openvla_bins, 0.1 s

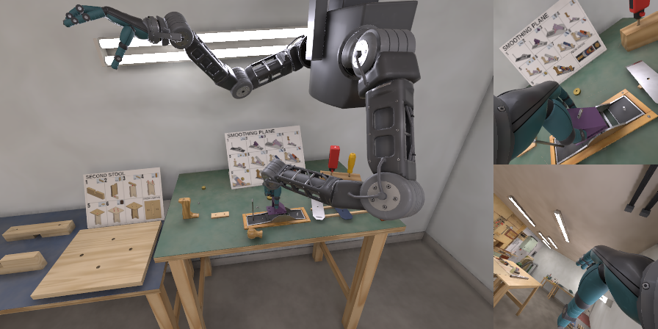R -377 -296 553, -67 74 -9, -53 -56 -64, 96, tips 15 -12 123, 21 106 124, 4 106 125, -13 107 122. L 117 157 936, 9 90 43, 10 42 -90, 26, tips 15 -18 124, 16 -74 125, 6 -45 63, -10 -43 56. Base. Camera 680, -5 -88 -47

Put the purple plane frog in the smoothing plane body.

128 128 128 128 128 128 255 128 128 128 128 128 128 128 128 128 128 128 128 128 129 129 126 129 127 29 128 128 128 128 128 128 128 128 128 128 128 128 128 128 128
